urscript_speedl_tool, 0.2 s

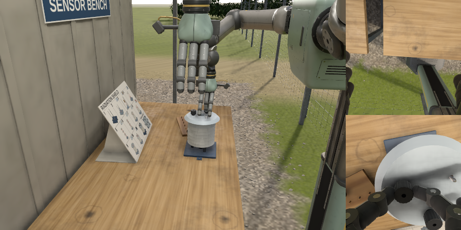R 159 453 1205, -2 100 -3, -25 -4 -97, 18, tips 0 -18 144, 23 79 144, 0 17 146, -23 78 145. L 51 164 643, 0 100 0, 16 0 99, 126, tips 0 76 145, 23 -74 147, 0 -74 147, -23 -74 147. Base. Camera 660, 0 38 93, 100 0 0

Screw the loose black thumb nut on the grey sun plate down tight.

speedl(in_tool([0.001, 0.001, 0.004, -0.01, -0.05, 0.54]), a=5) # right
rq_move(218) # right
set_thumb([0.000, -0.065, 0.025]) # right
set_index([0.000, 0.005, -0.003]) # right
set_middle([0.000, 0.092, 0.036]) # right
set_ring([0.000, 0.006, -0.006]) # right
speedl(in_tool([0.000, 0.000, 0.000, 0.00, 0.00, 0.00]), a=5) # left
rq_move(0) # left
set_thumb([0.000, 0.000, 0.000]) # left
set_index([0.000, 0.000, 0.000]) # left
set_middle([0.000, 0.000, 0.000]) # left
set_ring([0.000, 0.000, 0.000]) # left
set_base([0.000, 0.000, 0.00])
